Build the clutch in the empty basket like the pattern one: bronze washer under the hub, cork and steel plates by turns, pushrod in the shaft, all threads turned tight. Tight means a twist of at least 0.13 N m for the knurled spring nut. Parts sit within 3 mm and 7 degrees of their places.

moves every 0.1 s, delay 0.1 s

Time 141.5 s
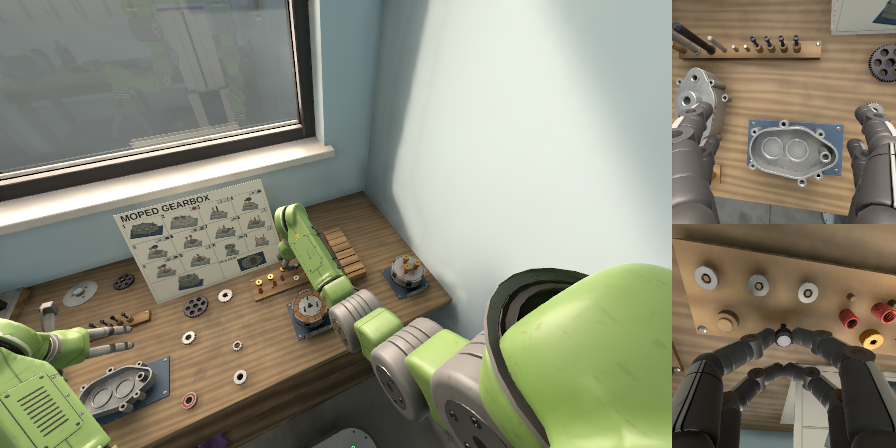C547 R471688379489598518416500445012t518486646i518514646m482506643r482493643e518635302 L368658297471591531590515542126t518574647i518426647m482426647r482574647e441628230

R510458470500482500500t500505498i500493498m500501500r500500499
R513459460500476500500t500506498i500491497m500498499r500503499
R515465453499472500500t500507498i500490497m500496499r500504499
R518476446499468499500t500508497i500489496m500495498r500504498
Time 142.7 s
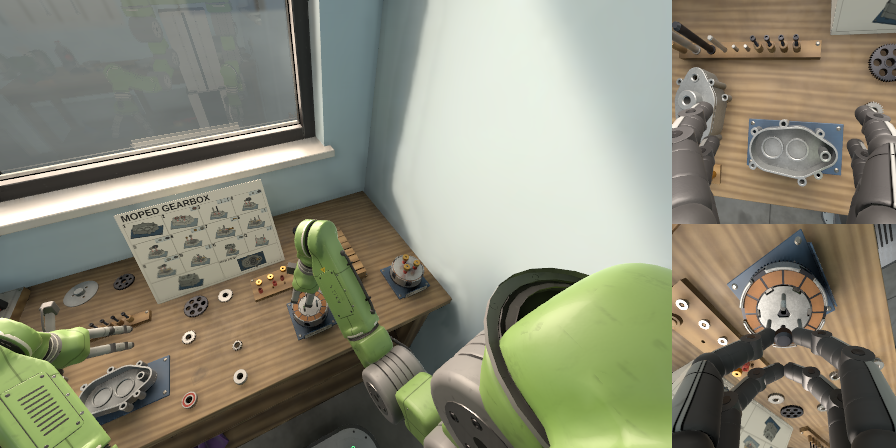C547 R483670337479598503488501401012t518486646i518514646m482506643r482493643e534642276 L367658297471591531590515542126t518574647i518426647m482426647r482574647e440628231

Rm500502501
R501499499
hold
R500501500499500500500
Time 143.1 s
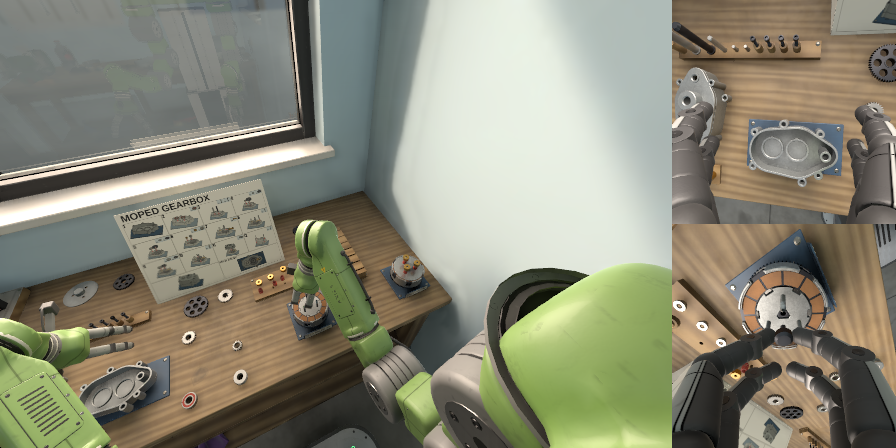C547 R484670337479598502488500401013t518486646i518515646m482509645r482490645e534642276 L367658297471591531590515542126t518574647i518426647m482426647r482574647e440628231

R500505500498500500500
R501510500497500501500
R501514499
R501515499
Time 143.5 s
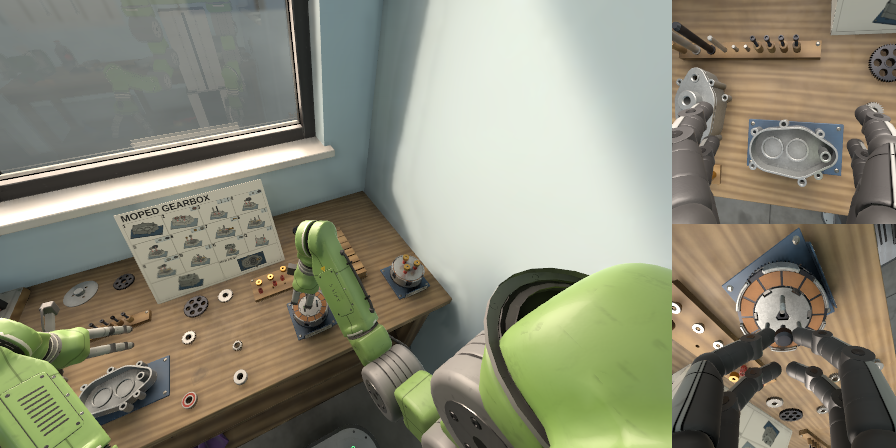C547 R483672337479598499488497401013t518486646i518515646m482509645r482489645e534642277 L367658297471591531590515542126t518574647i518426647m482426647r482574647e440628231

R501513499
R501510499
R501507499
R501504499
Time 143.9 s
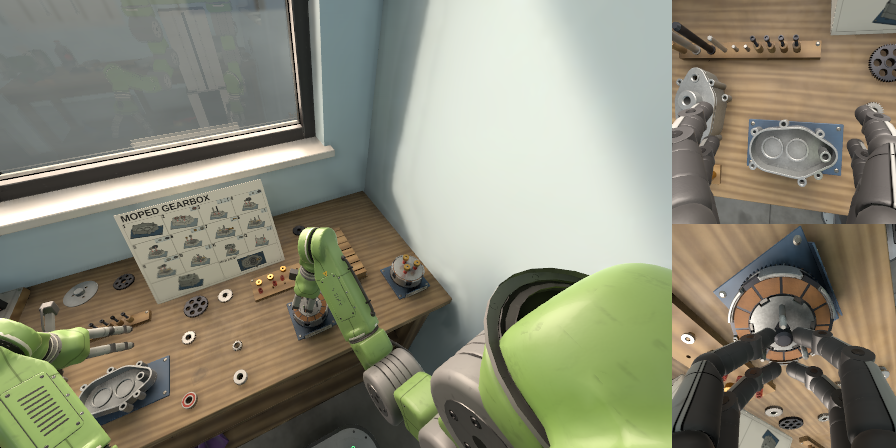C547 R483678337479598499488496401013t518486646i518515646m482509645r482489645e534645276 L367658297471591531590515542126t518574647i518426647m482426647r482574647e440628231

hold
hold
hold
Rt500502499i500497499
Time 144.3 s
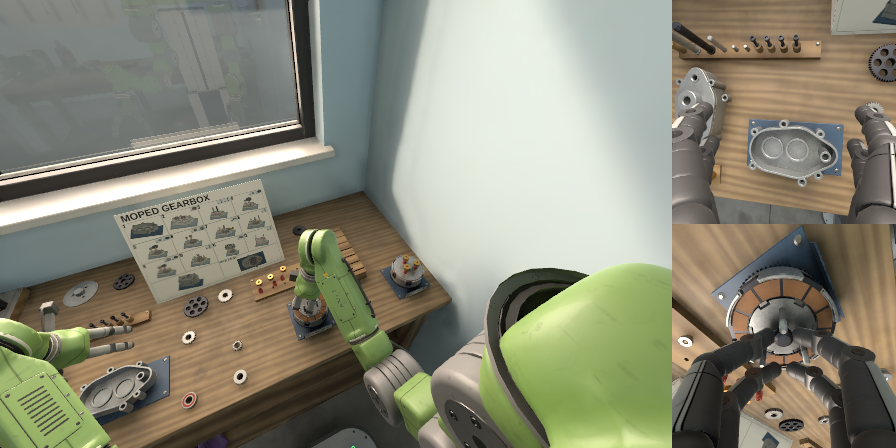C547 R483679337479598499488496401013t518486646i518515646m482509645r482489645e535645275 L367658297471591531590515542126t518574647i518426647m482426647r482574647e440628231

Rt500501500i500499500
Rt500499500i500501500m500501500r500499500
Rt500498500i500502500m500502500r500498500
R501499500t500498500i500503500m500503500r500497500
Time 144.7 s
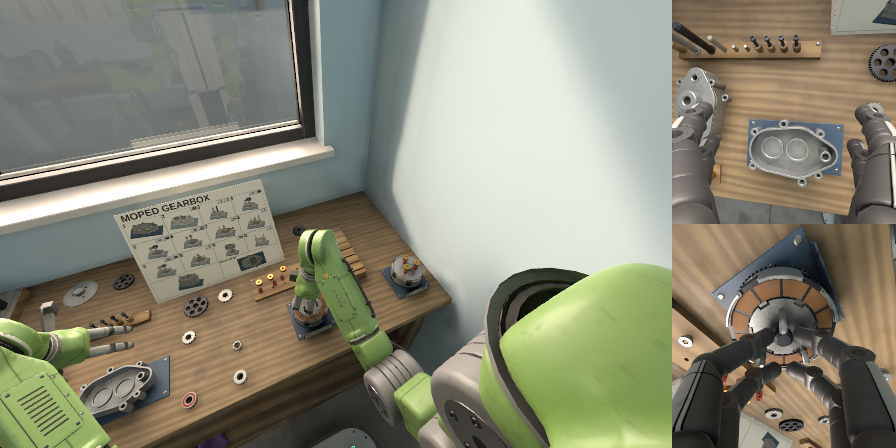C547 R483679337479598499488497401015t518485647i518516647m482510645r482489645e534645275 L367658297471591531590515542126t518574647i518426647m482426647r482574647e440628231

R501496500t500497500i500503500m500504500r500497500
R501487499t500498500i500502500m500505501r500496501
R501477499m500505501r500496501
R500468499m500505501r500496501
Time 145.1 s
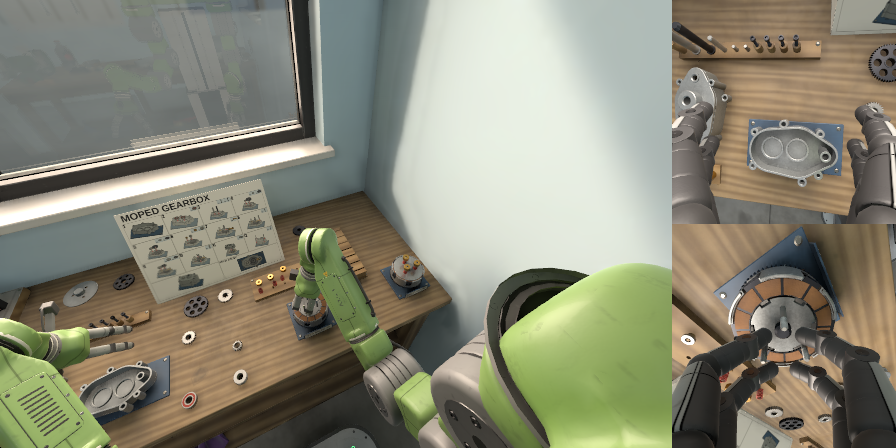C547 R484677337479598499488497401021t518482647i518519647m482514645r482486645e534644276 L367658297471591531590515542126t518574647i518426647m482426647r482574647e440628231

R500463499r500497501
R501470499m500502501
R501481500
R501491500r500499500
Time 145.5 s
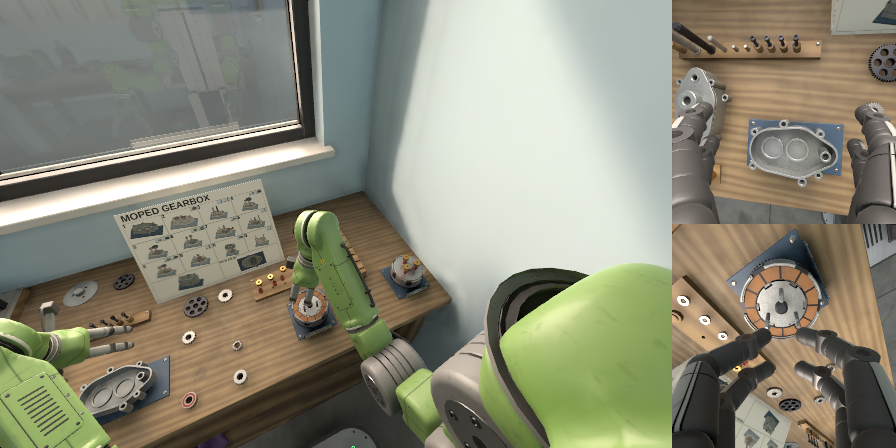C547 R483664337479598499488497401021t518481647i518519647m482518646r482482646e533638278 L367658297471591531590515542126t518574647i518426647m482426647r482574647e440628231

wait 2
R501500499
Re501491498
Re501491498
hold
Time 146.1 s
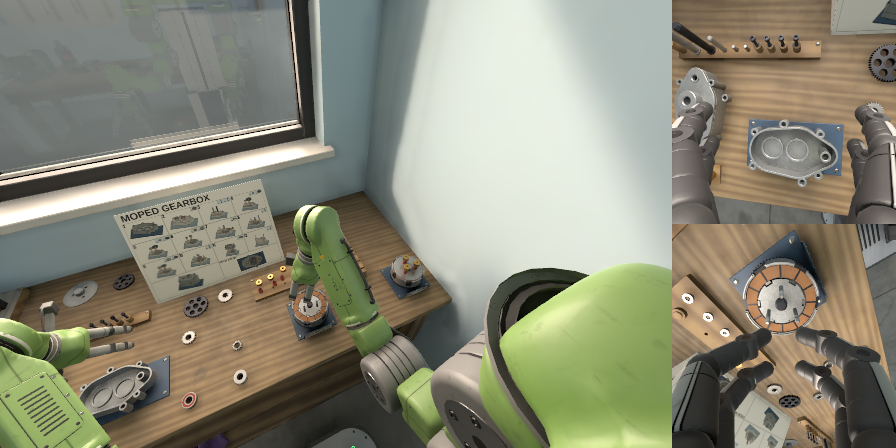C547 R483662337479598499488497401021t518481647i518519647m482519647r482481646e533636279 L367658297471591531590515542126t518574647i518426647m482426647r482574647e440628231

hold
Re500493499 B501503503
Re501492498 Le500501501 B502510512
B504521524
B506532537
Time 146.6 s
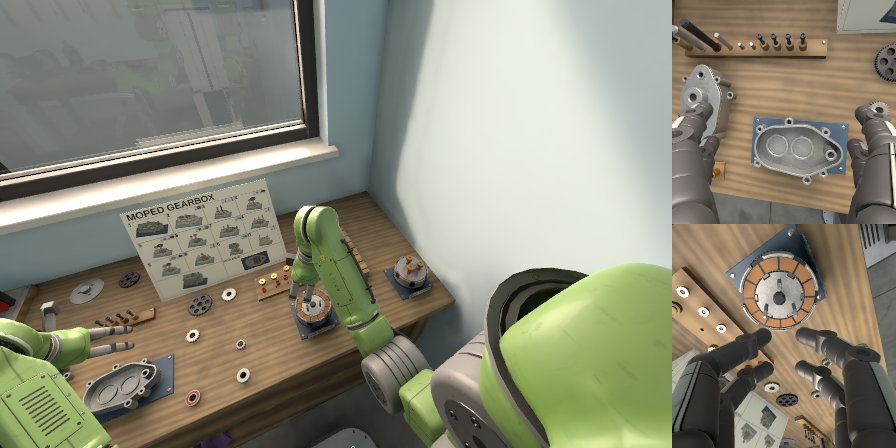C547 R483662336478598499488496401021t518481647i518519647m482519647r482481646e532635277 L367658297470591530590515542126t518574647i518426647m482426647r482574647e439629231

B508542548
B510549558
B510555564
B510559569
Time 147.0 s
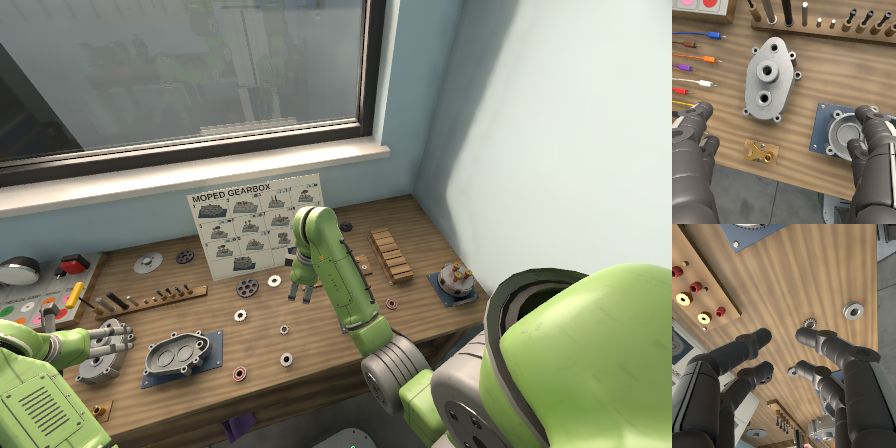C547 R483663336479598499488496401021t518481647i518519647m482519647r482481646e537635277 L367659297471591530590515542126t518574647i518426647m482426647r482574647e443629232

B510560570
B510559569
B510555565
B509550559
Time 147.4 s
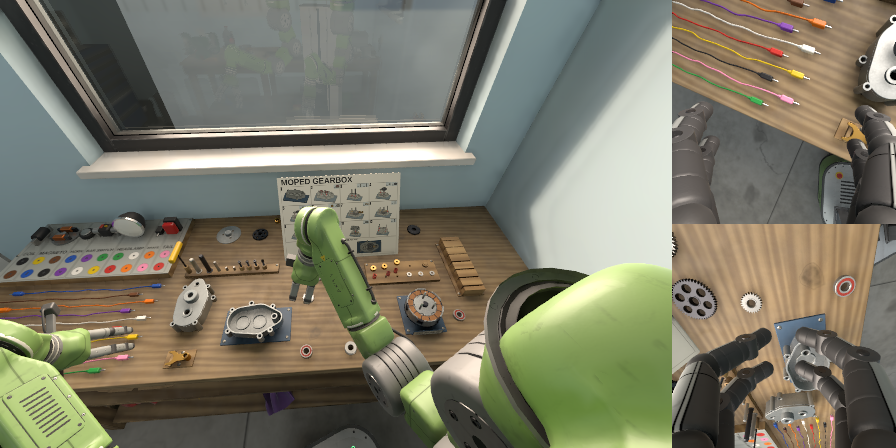C547 R484662336479598499488496401021t518481647i518519647m482519647r482481646e538635277 L368659297471591531590514542126t518574647i518426647m482426647r482574647e444629232

B508542550
B506533539
B505523527
B503512514
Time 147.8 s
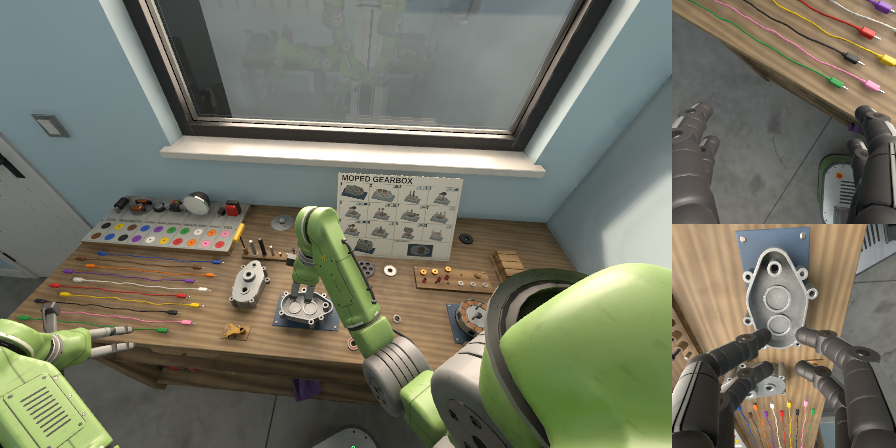C547 R485663337479598499488497401021t518481647i518519647m482519647r482481646e538635278 L369659297472591531590514542126t518574647i518426647m482426647r482574647e444629232

B504505508
B510506514
B520514528
B531522543
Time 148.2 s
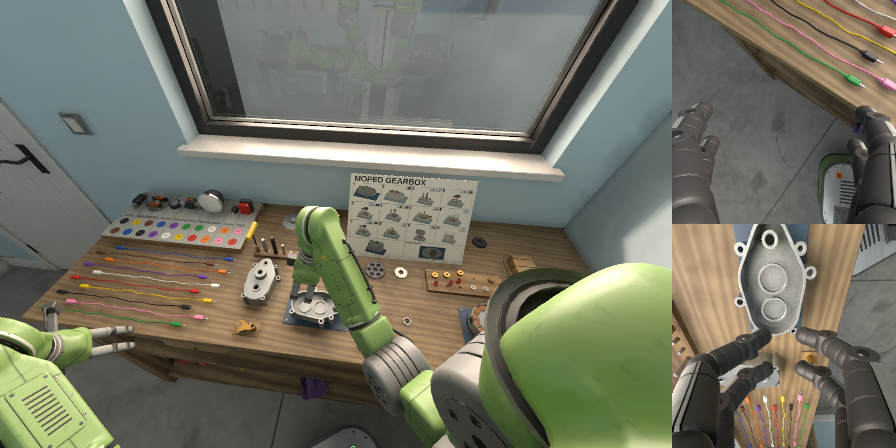C547 R483662337478598499488497401021t518481647i518519647m482519647r482481646e532635278 L367658298470590531590515542126t518574647i518426647m482426647r482574647e439629232

B540530555
B546535564
B550539570
B551540573
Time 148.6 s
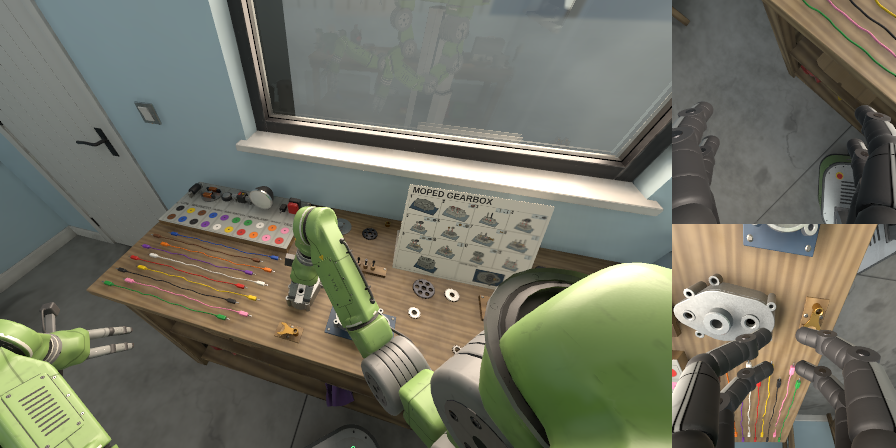C547 R483663336479598499488496401021t518481647i518519647m482519647r482481646e537635275 L367659297471591530590515542126t518574647i518426647m482426647r482574647e443629230

B551540573
B549538571
B545534565
B539529556
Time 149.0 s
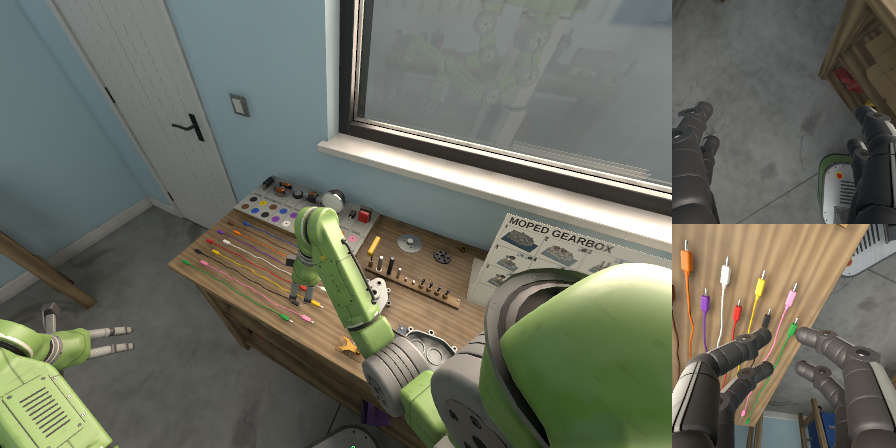C547 R484663336479598499488496401021t518481647i518519647m482519647r482481646e537635275 L368659297471591531590515542126t518574647i518426647m482426647r482574647e443629230

B531523545
B523517532
B512509517
hold
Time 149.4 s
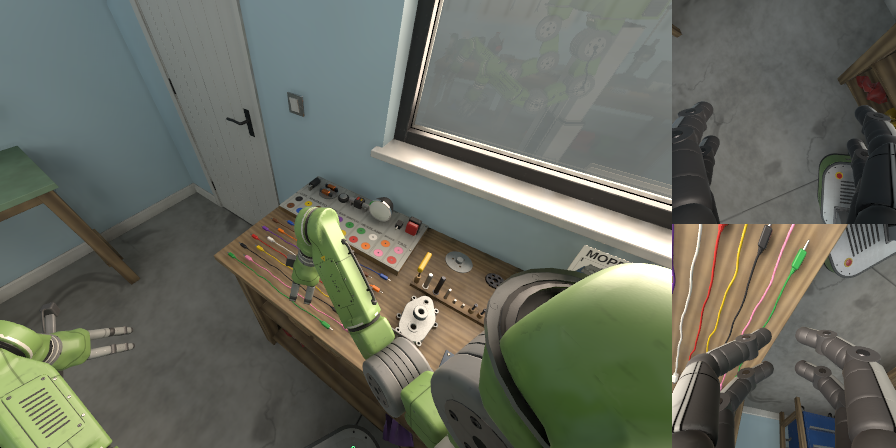C547 R485663336479598499488496401021t518481647i518519647m482519647r482481646e537634276 L369659296471591531590514542126t518574647i518426647m482426647r482574647e444629229

hold
hold
hold
hold
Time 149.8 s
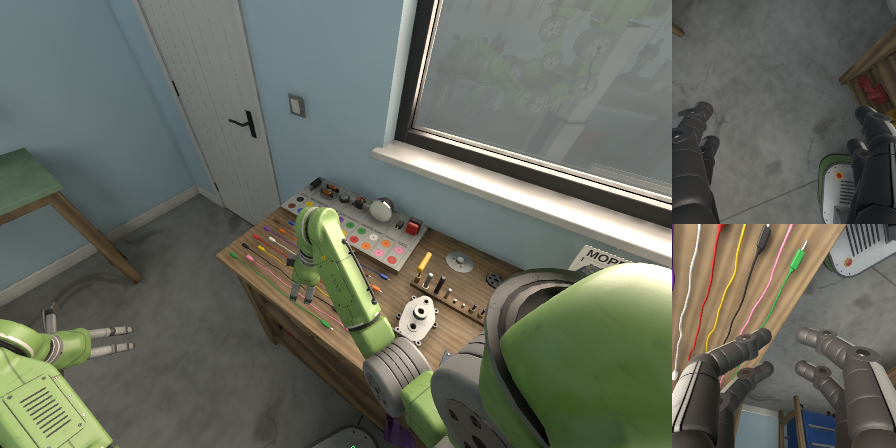C547 R483662337478598499488497401021t518481647i518519647m482519647r482481646e532635278 L367658297471590531590515542126t518574647i518426647m482426647r482574647e439629231

hold
hold
hold
hold
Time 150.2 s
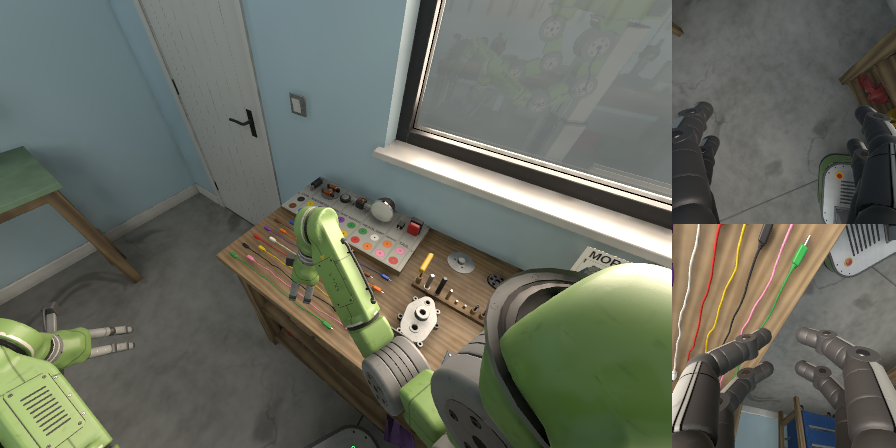C547 R484663337479598499488496401021t518481647i518519647m482519647r482481646e534635278 L368659297471591531590514542126t518574647i518426647m482426647r482574647e441629230

hold
R506495501500502500500t500497500i500503500m500503500r500497500
R512490505500504500500t500492500i500508500m500508500r500492500
R526485510500509500500m500508500
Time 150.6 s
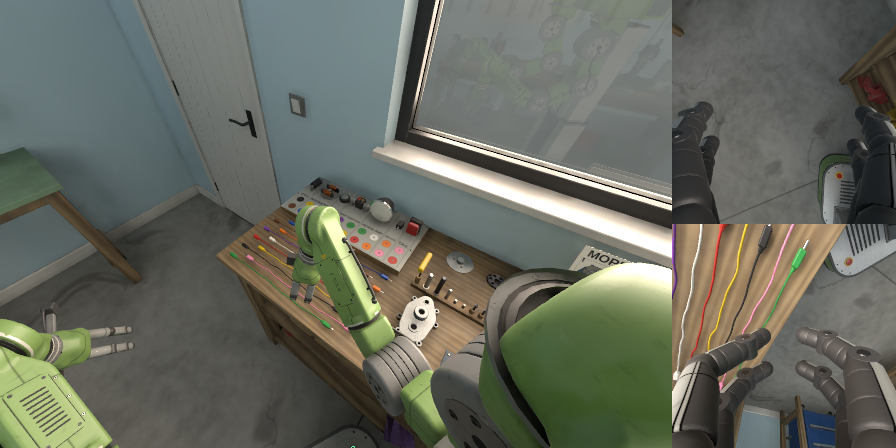C547 R486661338479598500485496401028t518478647i518522647m482521647r482478646e534633278 L367659297471591531590515542126t518574647i518426647m482426647r482574647e440629231

R541481515501513500500t500495500
R553480519501517501500
R559480521500519501500
R561483523500520500500
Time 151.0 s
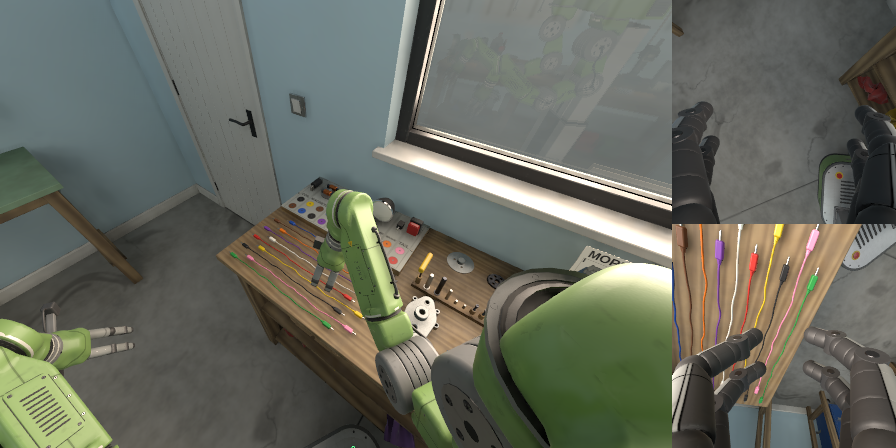C547 R503654344478597505467497406037t518473647i518527647m482527647r482473646e538630277 L367659297471591531590515542126t518574647i518426647m482426647r482574647e440629231

R561487523501521499500
R561492523501521499500
R562496523501521500500
R563498523501521500500
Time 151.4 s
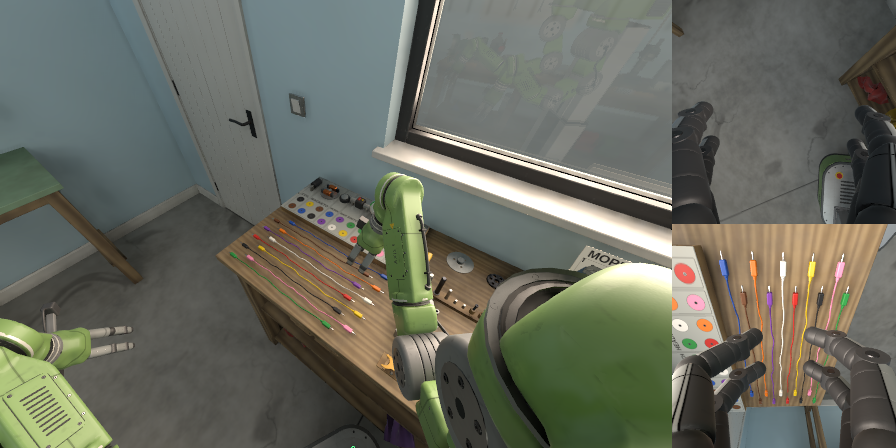C547 R532649355480597512437497422038t518473647i518527647m482527647r482473646e545626280 L367659297471591531590515542126t518574647i518426647m482426647r482574647e440629231

R563499523501521499500
R564500523501521499500
R563500523501521499500
R563499523501521499500
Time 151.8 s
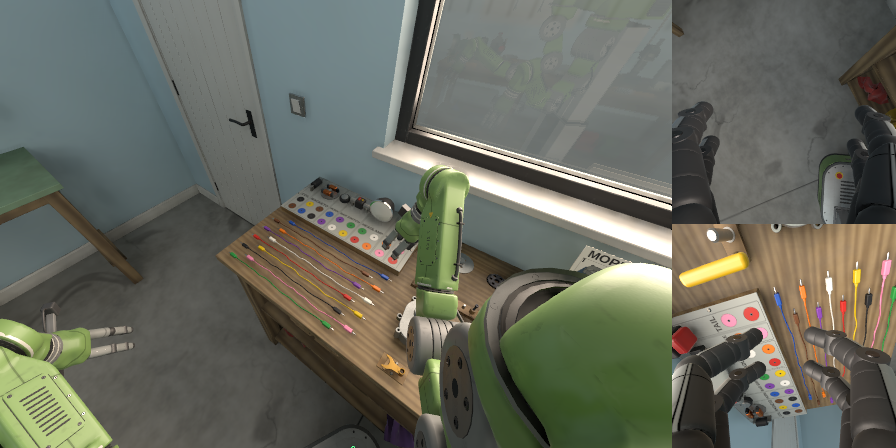C547 R555649364484597518419497441038t518473647i518527647m482527647r482473646e551626286 L367659297471591531590515542126t518574647i518426647m482426647r482574647e440629231

R563500522501521499500
R563502522501521499500
R561506521502521499500
R559513520502520498500
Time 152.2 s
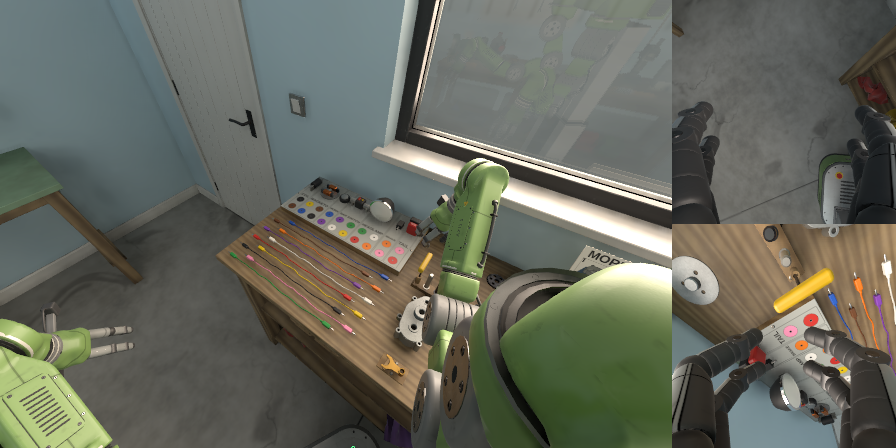C547 R581650373490597522405498468038t518473647i518527647m482527647r482473646e561627296 L367659297471591531590515542126t518574647i518426647m482426647r482574647e440629231

R557521519501519498500
R555526519501519499500
R553528519502518499500
R549530517502517498500
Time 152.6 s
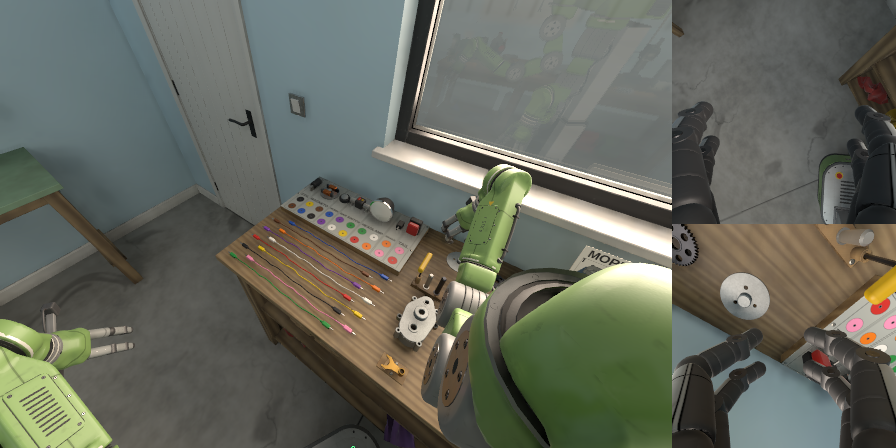C547 R605659381497597524400498495038t518473647i518527647m482527647r482473646e571628303 L367659297471591531590515542126t518574647i518426647m482426647r482574647e440629230

R542532514502514498500
R527537509502510499500
R513540504
R503538501501502499500
